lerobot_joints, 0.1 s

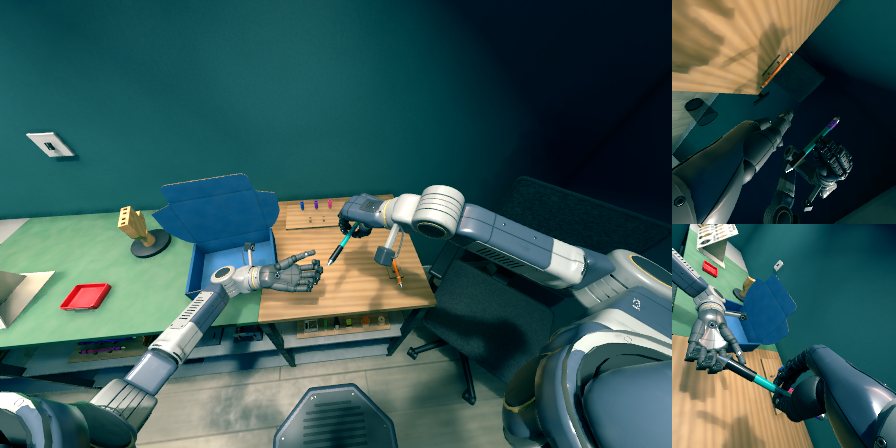R joints 56 75 -85 119 59 -52 14, 466 -76 1058, 28 11 -95, 61 75 26, 7, tips 15 34 124, 24 55 126, 7 57 125, -10 43 56, -22 42 51. L joints 59 33 -88 69 140 -79 63, 425 38 1007, -11 -66 74, -7 75 66, 0, tips 65 -95 80, 23 -80 105, 4 -84 111, -13 -78 106, -31 -68 91. Torso joints 624. Base. Head -5 48. Camera 111 -8 1484, 67 -6 -74, -9 -100 0
{"right_j1.pos": 55.5, "right_j2.pos": 74.5, "right_j3.pos": -84.7, "right_j4.pos": 119.2, "right_j5.pos": 59.0, "right_j6.pos": -52.4, "right_j7.pos": 14.0, "right_grip.pos": 7, "right_thumb_x.pos": 15.1, "right_thumb_y.pos": 34.0, "right_thumb_z.pos": 124.1, "right_index_x.pos": 23.9, "right_index_y.pos": 55.5, "right_index_z.pos": 126.1, "right_middle_x.pos": 6.7, "right_middle_y.pos": 56.8, "right_middle_z.pos": 125.5, "right_ring_x.pos": -10.4, "right_ring_y.pos": 42.9, "right_ring_z.pos": 55.9, "right_little_x.pos": -22.0, "right_little_y.pos": 41.7, "right_little_z.pos": 51.3, "left_j1.pos": 58.7, "left_j2.pos": 33.3, "left_j3.pos": -87.8, "left_j4.pos": 69.5, "left_j5.pos": 140.3, "left_j6.pos": -78.9, "left_j7.pos": 63.3, "left_grip.pos": 0, "left_thumb_x.pos": 64.8, "left_thumb_y.pos": -95.3, "left_thumb_z.pos": 80.2, "left_index_x.pos": 23.2, "left_index_y.pos": -80.1, "left_index_z.pos": 104.6, "left_middle_x.pos": 4.4, "left_middle_y.pos": -84.1, "left_middle_z.pos": 110.6, "left_ring_x.pos": -13.0, "left_ring_y.pos": -78.4, "left_ring_z.pos": 105.8, "left_little_x.pos": -31.5, "left_little_y.pos": -68.3, "left_little_z.pos": 91.3, "t1.pos": 624.1, "forward.pos": 0.0, "left.pos": 0.0, "turn_left.pos": 0.0, "pan.pos": -5.0, "tilt.pos": 48.0}

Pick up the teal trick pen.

{"right_j1.pos": 49.3, "right_j2.pos": 75.1, "right_j3.pos": -85.6, "right_j4.pos": 114.9, "right_j5.pos": 64.8, "right_j6.pos": -47.6, "right_j7.pos": 2.8, "right_grip.pos": 0, "right_thumb_x.pos": 16.2, "right_thumb_y.pos": 45.8, "right_thumb_z.pos": 120.7, "right_index_x.pos": 22.4, "right_index_y.pos": 48.9, "right_index_z.pos": 123.8, "right_middle_x.pos": 6.0, "right_middle_y.pos": 52.5, "right_middle_z.pos": 123.4, "right_ring_x.pos": -10.2, "right_ring_y.pos": 42.4, "right_ring_z.pos": 56.0, "right_little_x.pos": -21.3, "right_little_y.pos": 40.8, "right_little_z.pos": 52.2, "left_j1.pos": 53.1, "left_j2.pos": 33.0, "left_j3.pos": -85.1, "left_j4.pos": 67.9, "left_j5.pos": 140.7, "left_j6.pos": -75.9, "left_j7.pos": 62.8, "left_grip.pos": 0, "left_thumb_x.pos": 65.5, "left_thumb_y.pos": -96.0, "left_thumb_z.pos": 79.7, "left_index_x.pos": 23.2, "left_index_y.pos": -80.2, "left_index_z.pos": 105.0, "left_middle_x.pos": 4.4, "left_middle_y.pos": -83.9, "left_middle_z.pos": 110.6, "left_ring_x.pos": -13.1, "left_ring_y.pos": -78.2, "left_ring_z.pos": 105.8, "left_little_x.pos": -31.5, "left_little_y.pos": -68.3, "left_little_z.pos": 91.3, "t1.pos": 624.2, "forward.pos": 0.0, "left.pos": 0.0, "turn_left.pos": 0.0, "pan.pos": -5.0, "tilt.pos": 47.9}
